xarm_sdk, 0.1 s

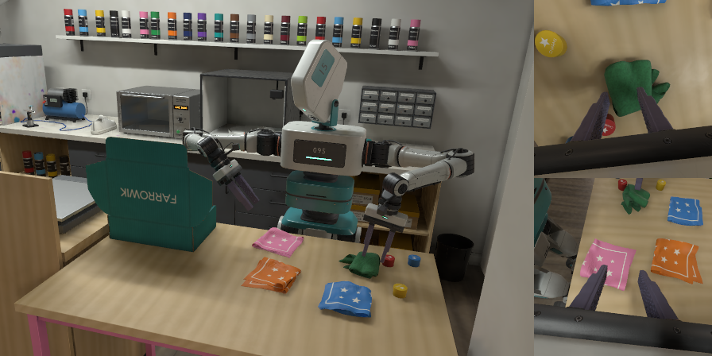R 382 -196 168, 2 67 -74, 100 -5 -1, 56. L 428 249 62, -1 -14 -99, -13 -98 14, 51. Base. Camera 1768 224 747, -92 -24 -32, -27 96 4
right.set_servo_cartesian([381.9, -195.6, 167.7, -179.0, -42.0, 86.7])
right.set_gripper_position(372)
left.set_servo_cartesian([427.7, 248.9, 62.4, 171.7, -0.4, -7.3])
left.set_gripper_position(336)
base.move(0.0, 0.0, 0.0)

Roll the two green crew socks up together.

right.set_servo_cartesian([369.2, -215.4, 171.6, -179.0, -35.2, 84.7])
right.set_gripper_position(427)
left.set_servo_cartesian([425.8, 249.7, 48.4, 171.0, -0.5, -5.8])
base.move(0.1, 0.0, 0.0)
